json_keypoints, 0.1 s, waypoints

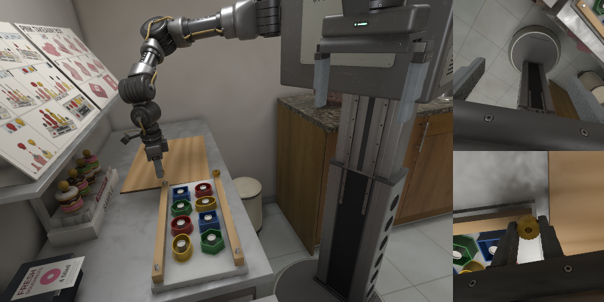R 450 -434 93, 0 0 -100, -38 -93 0, 27. L 321 138 396, 0 0 -100, 0 -100 0, 110. Base. Camera 681 302 506, -52 -73 -44, -79 61 -8
{"right": {"points": [449.6, -433.4, 212.9, 458.4, -412.2, 92.8, 440.6, -455.6, 93.0]}, "left": {"points": [321.5, 137.8, 516.0, 321.4, 72.9, 395.9, 321.4, 202.9, 396.0]}, "base": [0.0, 0.0, 0.000]}

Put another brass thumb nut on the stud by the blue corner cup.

{"right": {"points": [448.4, -425.8, 212.7, 452.8, -404.5, 92.8, 443.8, -446.0, 92.6]}, "left": {"points": [321.5, 137.9, 515.9, 321.5, 73.0, 395.8, 321.4, 203.0, 395.9]}, "base": [-0.1, 0.0, -0.001]}
